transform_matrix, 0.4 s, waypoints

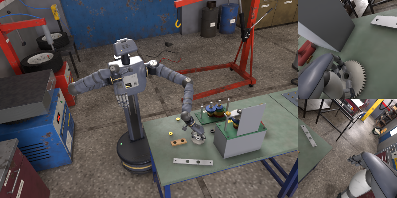R 492 -128 411, 0 0 -100, 100 0 0, 96, tips 15 -12 123, 21 106 124, 4 106 125, -13 107 122, -28 104 102. L 665 336 6, 0 0 -100, -67 -74 0, 12, tips 17 -27 107, 18 -65 108, 7 -45 63, -10 -42 56, -22 -42 51. Base. Camera 1597 -272 1230, -77 21 -60, 33 94 -9
right matrix: 0.000 1.000 -0.001 0.492 1.000 0.000 0.001 -0.128 0.001 -0.001 -1.000 0.411; gripper: 0.096; thumb: 0.015 -0.012 0.123; index: 0.021 0.106 0.124; middle: 0.004 0.106 0.125; ring: -0.013 0.107 0.122; little: -0.028 0.104 0.102
left matrix: 0.742 -0.670 0.002 0.665 -0.670 -0.742 -0.004 0.336 0.004 0.002 -1.000 0.006; gripper: 0.012; thumb: 0.017 -0.027 0.107; index: 0.018 -0.065 0.108; middle: 0.007 -0.045 0.063; ring: -0.010 -0.042 0.056; little: -0.022 -0.042 0.051
base: 0.000 0.000 0.000

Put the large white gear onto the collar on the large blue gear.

right matrix: 0.000 1.000 -0.002 0.493 1.000 0.000 0.001 -0.127 0.001 -0.002 -1.000 0.411
left matrix: 0.742 -0.671 0.001 0.654 -0.671 -0.742 -0.003 0.368 0.003 0.001 -1.000 0.046; gripper: 0.000; thumb: 0.020 -0.052 0.094; index: 0.023 -0.042 0.094; little: -0.021 -0.042 0.051
